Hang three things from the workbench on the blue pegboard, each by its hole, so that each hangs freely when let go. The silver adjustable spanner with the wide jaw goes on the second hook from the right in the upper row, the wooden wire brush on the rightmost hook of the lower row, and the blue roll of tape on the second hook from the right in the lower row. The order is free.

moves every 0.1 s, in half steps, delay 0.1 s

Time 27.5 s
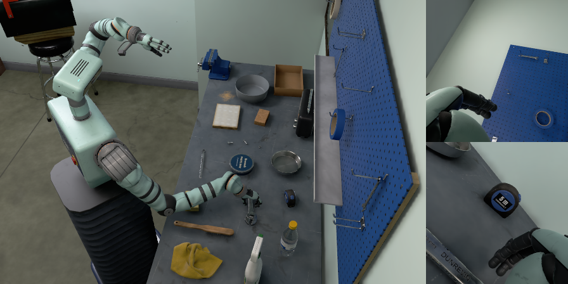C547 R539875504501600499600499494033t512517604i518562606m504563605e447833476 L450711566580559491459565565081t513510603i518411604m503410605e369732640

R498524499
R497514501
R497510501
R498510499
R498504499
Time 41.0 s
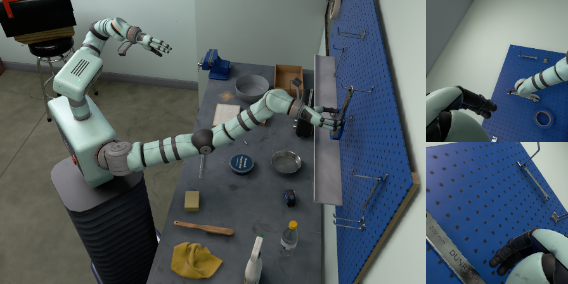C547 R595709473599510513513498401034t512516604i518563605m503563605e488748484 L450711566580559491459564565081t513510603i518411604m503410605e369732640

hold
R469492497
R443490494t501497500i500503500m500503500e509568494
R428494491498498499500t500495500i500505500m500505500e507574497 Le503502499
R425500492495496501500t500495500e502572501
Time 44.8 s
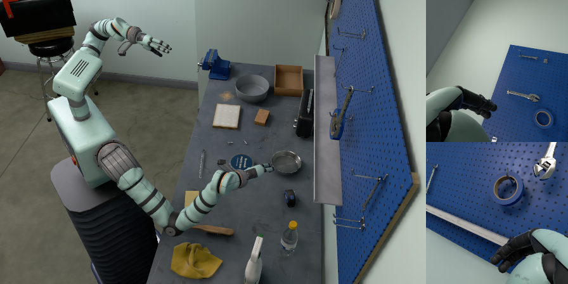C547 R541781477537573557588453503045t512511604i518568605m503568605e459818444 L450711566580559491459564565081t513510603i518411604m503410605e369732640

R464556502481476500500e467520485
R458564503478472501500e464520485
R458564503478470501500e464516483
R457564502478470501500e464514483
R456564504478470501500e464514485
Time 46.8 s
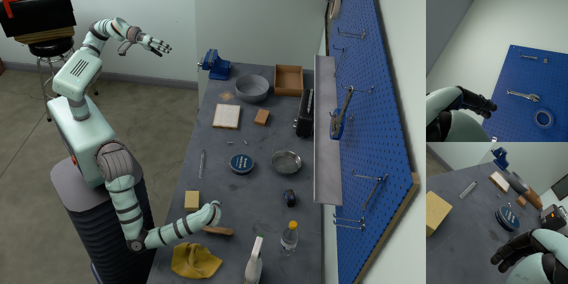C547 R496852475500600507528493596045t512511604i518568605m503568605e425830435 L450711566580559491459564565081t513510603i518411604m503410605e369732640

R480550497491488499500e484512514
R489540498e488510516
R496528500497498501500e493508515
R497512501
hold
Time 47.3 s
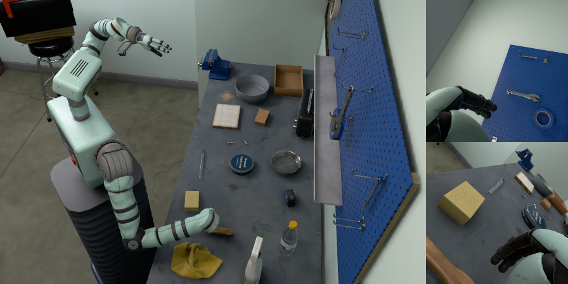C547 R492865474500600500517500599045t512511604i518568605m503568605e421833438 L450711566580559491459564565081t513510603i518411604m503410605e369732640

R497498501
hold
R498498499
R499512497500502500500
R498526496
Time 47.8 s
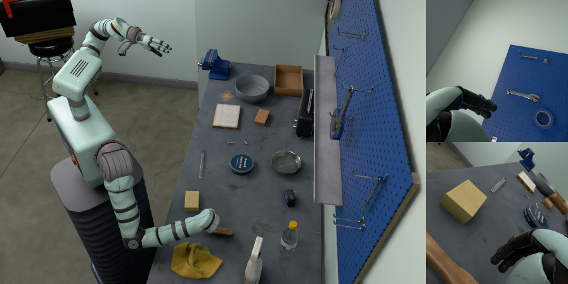C547 R492866474500600500517500599045t512511604i518568605m503568605e421833439 L450711566580559491459564565081t513510603i518411604m503410605e369732640

R497532498
R498530499500502500500
R498526499
R497520501
R497510501
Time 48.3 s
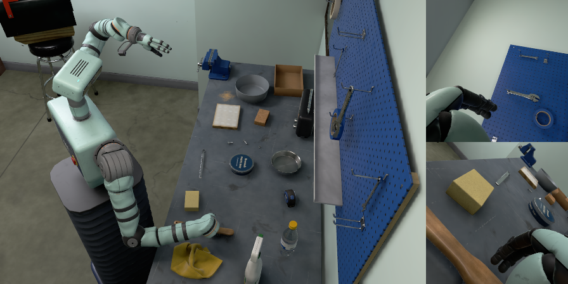C547 R492874473499600500518500598045t512511604i518568605m503568605e419835442 L450711566580559491459564565081t513510603i518411604m503410605e369732640

hold
hold
Rt500504500i500497500m500498500
Rt500506500i500495500m500496500
hold
Rt500505500i500495500m500496500
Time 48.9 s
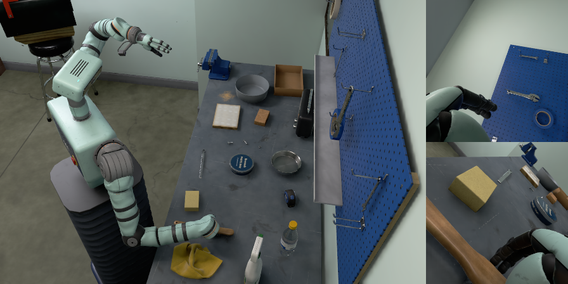C547 R492876473500600500518500598038t512514604i518565605m503566605e419836443 L450711566580559491459564565081t513510603i518411604m503410605e369732640

Rt500504500i500496500m500496500
Ri500496500m500496500
Rt500503500i500496500m500496500
Rt500504500i500496500m500496500
Ri500501500m500496500
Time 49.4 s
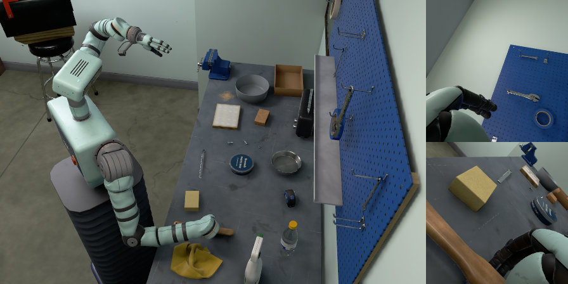C547 R492876473500600500518500598029t512518604i518560605m503560605e419836443 L450711566580559491459565565081t513510603i518411604m503410605e369732640

Rt501500500i500499500m500501500
Rt501505499i500496499m501500500
Rt501510498i500493499m500498499
Rt501512497i500492498m500496499
hold
Rt501512497i500492498m500495499
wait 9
R497494501
R497488501e501502503
R498478499
R498468499
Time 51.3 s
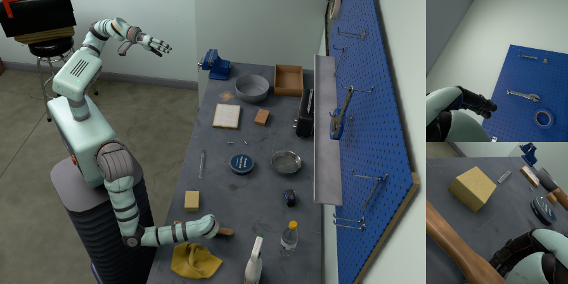C547 R492875473500600500518500598025t513520604i518558605m503559605e419836443 L450711566580559491459564565081t513510603i518411604m503410605e369732640

R497460501
R497460501
R498466499
R498480499
hold
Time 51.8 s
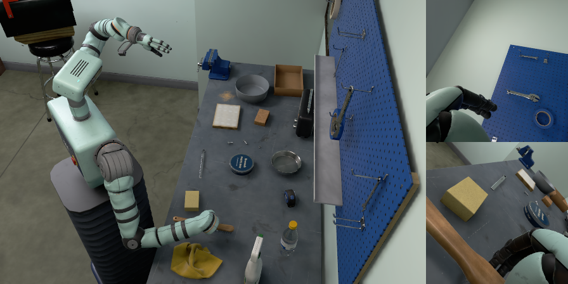C547 R492867473500600500519500598025t513520604i518558605m503559605e420834438 L450711566580559491459564565081t513510603i518411604m503410605e369732640

R499494502
hold
R497492501
R498472499e503496495
R501446498501504498500
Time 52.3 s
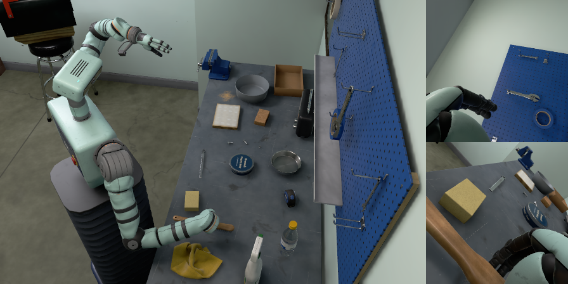C547 R492866473499600500519500598025t513520604i518558605m503559605e420833438 L450711566580559491459564565081t513510603i518411604m503410605e369732640

R515428495503514495500
R529420492502522492500
R537422490503528490500e523488488
R542426488505532489500e522494499
R543428487505534489500e524494498
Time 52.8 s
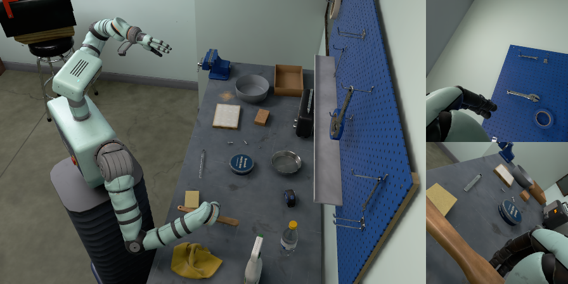C547 R498848472505600502533497594025t513520604i518558605m503559605e425829433 L450711566580559491459564565081t513510603i518411604m503410605e369732640

R543428487505534489500
R542428485506534487500
R539426482506534487500
R537426478506534487500e528490500
R537428471506534487500e527490502
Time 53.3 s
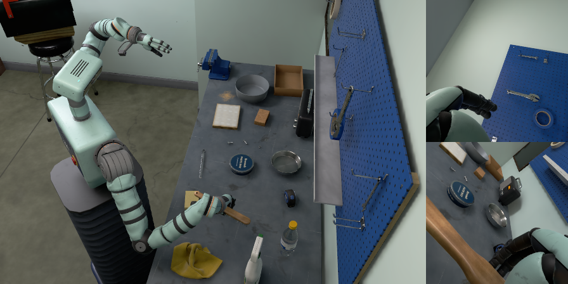C547 R511828467516599503561487578025t513520604i518558605m503559605e432826431 L450711566580559491459564565081t513510603i518411604m503410605e369732640

R535430465506534487500e526484495
R532430459505534489500e526482492
R531432453506534490500
R532434451506534490500
R530438450506534490500
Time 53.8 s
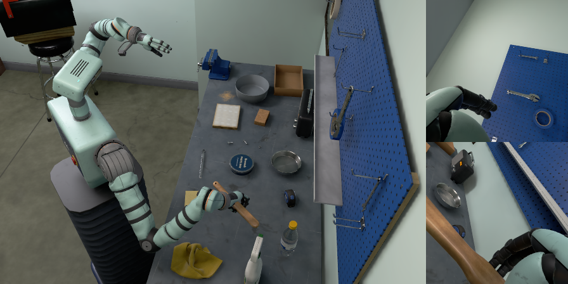C547 R522810457527596502581476554025t513520604i518558605m503559605e440822430 L450711566580559491459564565081t513510603i518411604m503410605e369732640

R526442450506534490500e524484498
R524446449508534491500e525486501
R524448449510534492500e524482498
R522448448509534494500e525478497
R521446447507534492500
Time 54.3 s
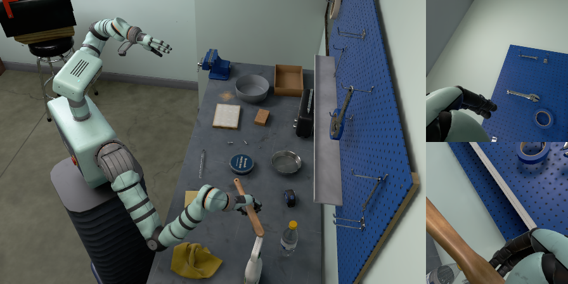C547 R530796444534594500591467527025t513520604i518558605m503559605e447816428 L450711566580559491459564565081t513510603i518411604m503410605e369732640

R519446446509536494500
R516446447509536494500
R514444446510534492500
R513444445509534494500
R510444445510534495500
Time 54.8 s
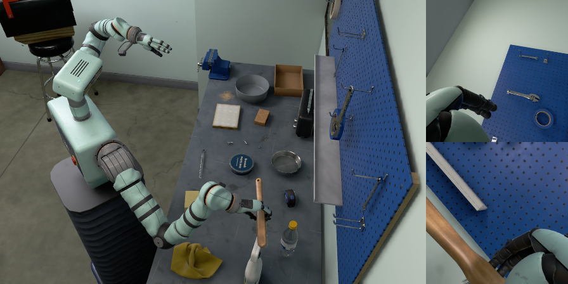C547 R537781427540592497591460490025t513520604i518558605m503559605e454808426 L450711566580559491459564565081t513510603i518411604m503410605e369732640

R508442444510534495500
R505440445510534495500
R503442445512534496500
R499442443512534496500
R497440444512534496500
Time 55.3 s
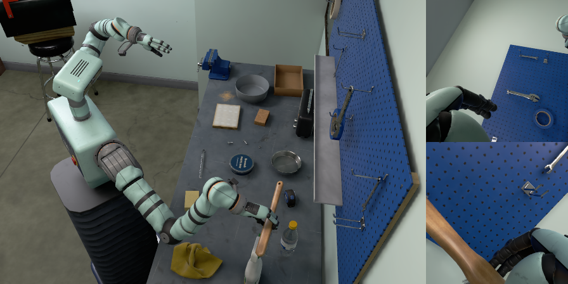C547 R540766411542591494581460457025t513520604i518558605m503559605e461797425 L450711566580559491459564565081t513510603i518411604m503410605e369732640

R494438445512534496500
R491440445512534496500
R487440445512534496500i499492499m501495498
R484440446512532496500
R480442448512532496500
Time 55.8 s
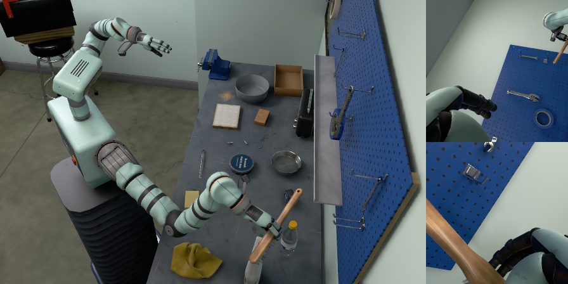C547 R539751396543590493561465429025t513520604i518558605m503559605e467782423 L450711566580559491459564565081t513510603i518411604m503410605e369732640

R481446451512530496500
R489454456512526496500
R501464463509522496500
R520476475504514498500
R535490484500506500500
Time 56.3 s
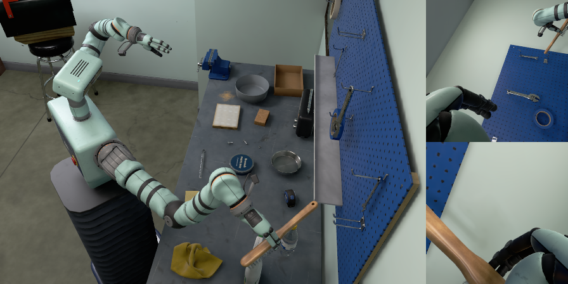C547 R537739383545589493541472413025t513520604i518558606m504559605e468766422 L450711566580559491459564565081t513510603i518411604m503410605e369732640

R537498490500502500500
R527500493
R513498498
R502496501
hold
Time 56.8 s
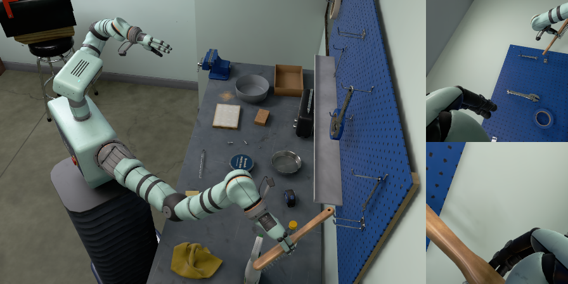C547 R545738379544589492537474411025t513520604i518558606m504559605e467757423 L450711566580559491459564565081t513510603i518411604m503410605e369732640

hold
hold
hold
R503500507
R508504510
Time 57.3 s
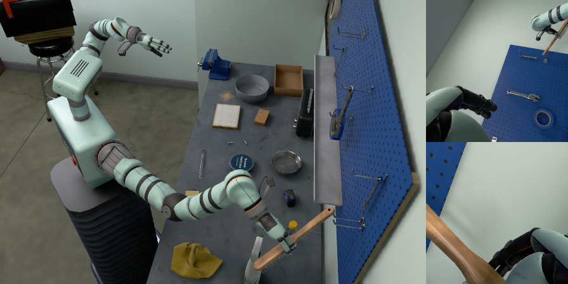C547 R546738379545589492537473411025t513520604i518558606m504559605e467757423 L450711566580559491459564565081t513510603i518411604m503410605e369732640

R508506507
R502506504
R499506502
R500506500
R501508498
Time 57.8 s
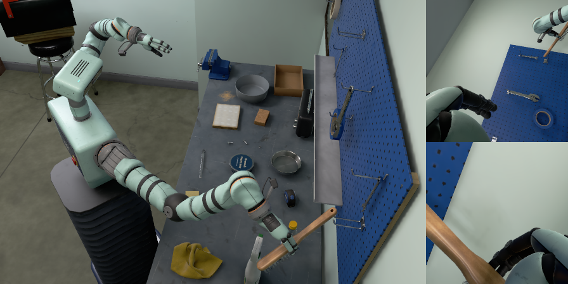C547 R548741381545589492537473411025t513520604i518558606m504559605e468758423 L450711566580559491459564565081t513510603i518411604m503410605e369732640

R503510499
R502510501
R502508501
R500504500
hold
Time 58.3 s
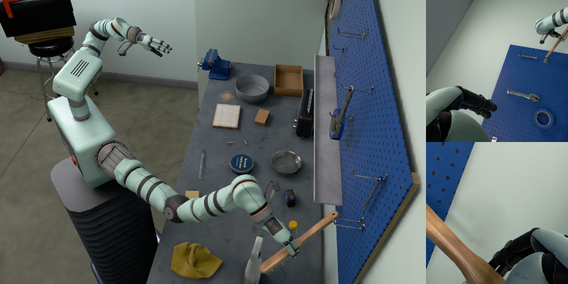C547 R550744380545589492537473411025t513520604i518558606m504559605e468760423 L450711566580559491459564565081t513510603i518411604m503410605e369732640

hold
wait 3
R493494503
hold
hold
hold
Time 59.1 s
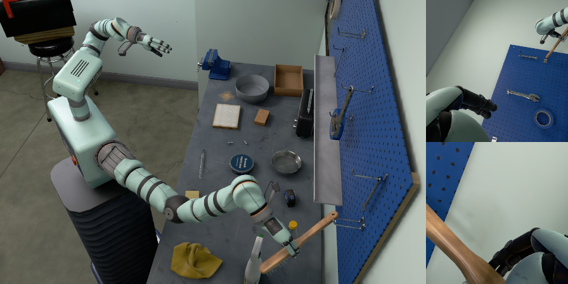C547 R550744380545589492537473411025t513520604i518558606m504559605e468761423 L450711566580559491459564565081t513510603i518411604m503410605e369732640

R496496502500500504500
R495496501501500510500
R495500501503502507500
R495506504501504498500
R500516507500504488500
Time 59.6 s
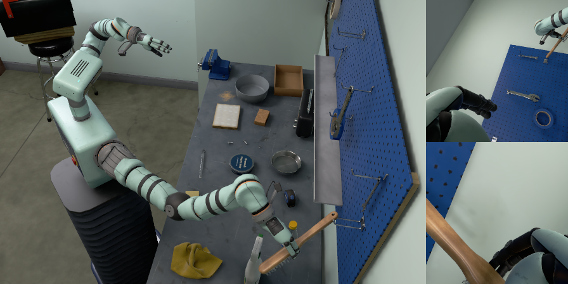C547 R550745380540591492538476411025t513520604i518558606m504559605e469759424 L450711566580559491459564565081t513510603i518411604m503410605e369732640

R502524508501506479500
R505528508499508474500e487564487
R506530509499508474500
R506530509501510475500
R508528510504510474500
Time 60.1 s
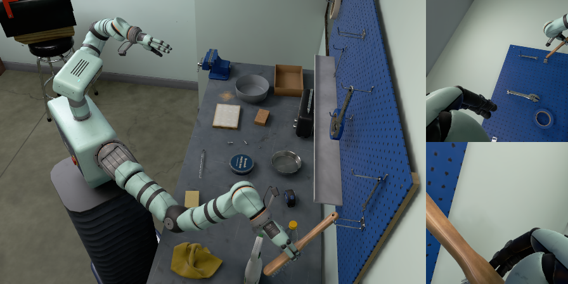C547 R553753383558581489526469408025t514520604i518558606m504559605e467773422 L450711566580559491459564565081t513510603i518411604m503410605e369732640

R512528512504510474500
R514528511504510474500
R514526511506510475500
R516524512507510476500
R519524514507510476500
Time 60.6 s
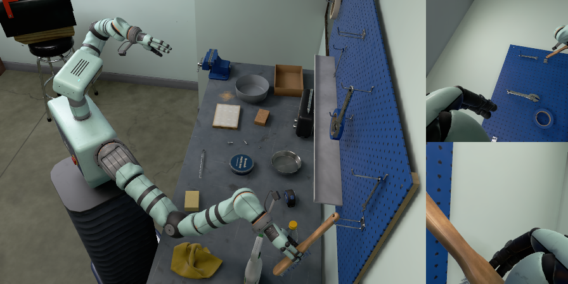C547 R558760386575565486509469405025t514520604i518558606m504558605e466786424 L450711566580559491459564565081t513510603i518411604m503410605e369732640

R521522515510510476500t499511498i500492498m499496499
R523522516510510476500
R525520517511510474500e509518520
R526518518511510474500e511514521
R528516519511508474500
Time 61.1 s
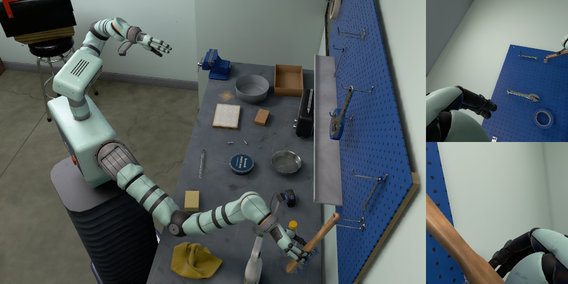C547 R565766390586549484495477403025t513520605i518558606m503558605e467792429 L450711566580559491459564565081t513510603i518411604m503410605e369732640

R531512519511506474500
R531510519512506472500
R531506519512506472500
R532504517511504474500
R528502515509504477500
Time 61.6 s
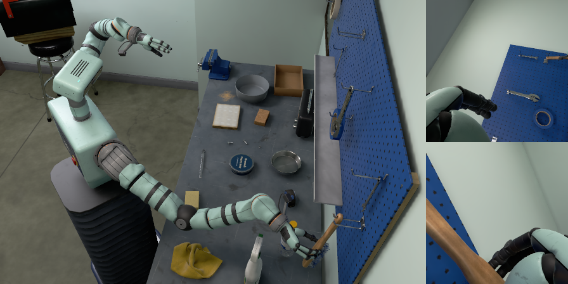C547 R576770395595526482484492402025t513520605i518557606m503558605e472794436 L450711566580559491459564565081t513510603i518411604m503410605e369732640

R523498512508502479500
R519498507504502482500
R517498503502502485500
R516496500500500488500
R515496498498500492500
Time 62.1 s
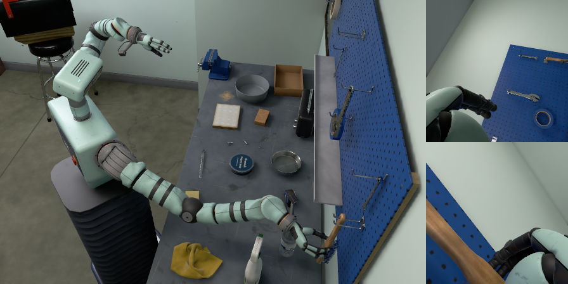C547 R583770396598510481481500402025t512520605i518557606m503558605e476791442 L450711566580559491459564565081t513510603i518411604m503410605e369732640

R505496499499500495500
hold
R495494501
hold
Rt501509498i499495498m500497499
Rt500503500i500498500m500499500
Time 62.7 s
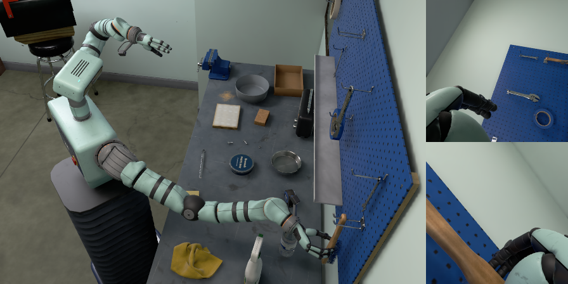C547 R585770396598507481481500402026t512520605i518558605m503558605e478789443 L450711566580559491459564565081t513510603i518411604m503410605e369732640

Rt500499500i500501500m500501500
Rt500499500m500501500
Rt500498500i500502500m500502500
Rt500498500i500503500m500503500
Rt501495500i500507500m500506500
Rt501493500i500508500m500508500
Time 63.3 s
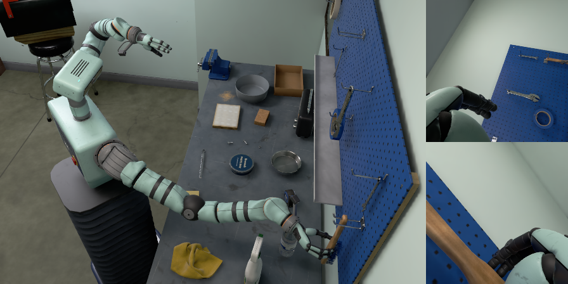C547 R585770396598507481481500402032t512517605i518561606m503561605e478789443 L450711566580559491459564565081t513510603i518411604m503410605e369732640

Rm500506500
hold
hold
hold
R492496502t500498500i500502500m501502500
R475494506t500493500i500508500m501507500
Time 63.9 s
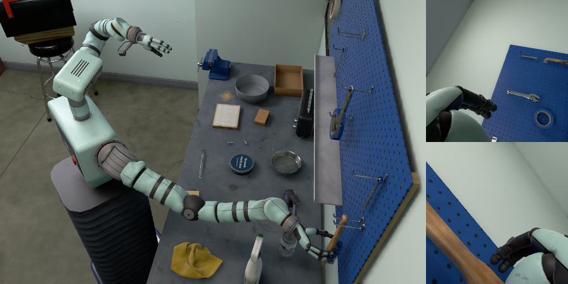C547 R585770396598507481481500402045t513510605i518568606m503568605e478789443 L450711566580559491459564565081t513510603i518411604m503410605e369732640

R454492510t500487500i500513500m500513500
R435492510t500483499i500516499m500516500e459558475
R424490513t500485498m500515500
R423490512i500509498
R427490512
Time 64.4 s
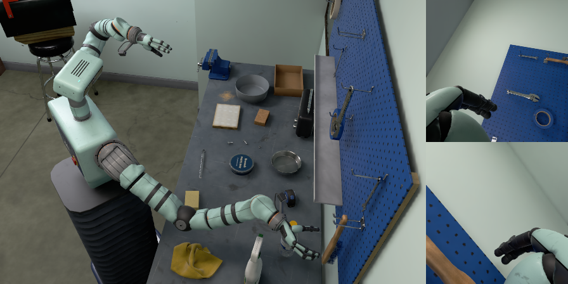C547 R573769399598507481481500402078t513494604i518585605m503585605e469801438 L450711566580559491459564565081t513510603i518411604m503410605e369732640

R439492512
R449492511
R460494508e478518494
R471494506
R482494503
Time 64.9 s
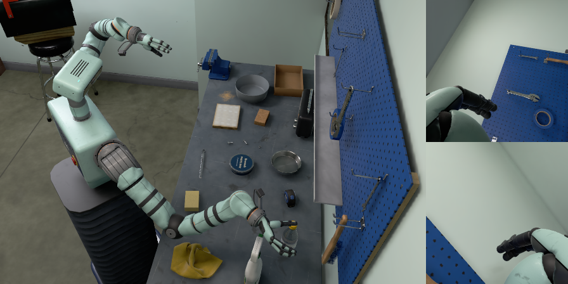C547 R558768401598507481481500402080t513490603i518589604m504589605e461811437 L450711566580559491459564565081t513510603i518411604m503410605e369732640

hold
hold
hold
R497496501
hold
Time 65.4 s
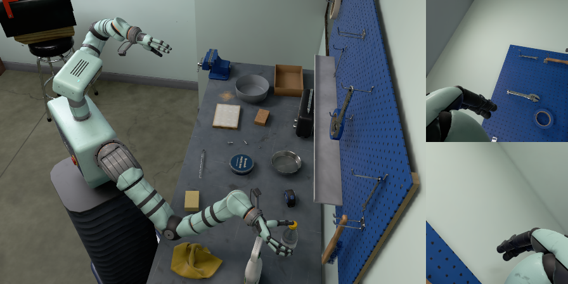C547 R555768402598507481481500402080t513490603i518589604m504589605e460812437 L450711566580559491459564565081t513510603i518411604m503410605e369732640

R497496501
hold
R497496501
hold
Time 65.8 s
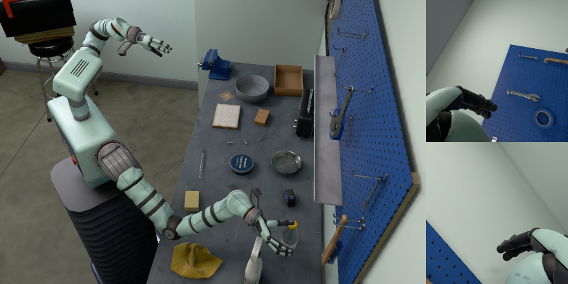C547 R556768402598507481481500402080t513490603i518589604m504589605e460812437 L450711566580559491459564565081t513510603i518411604m503410605e369732640

hold
hold
hold
hold
hold
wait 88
done
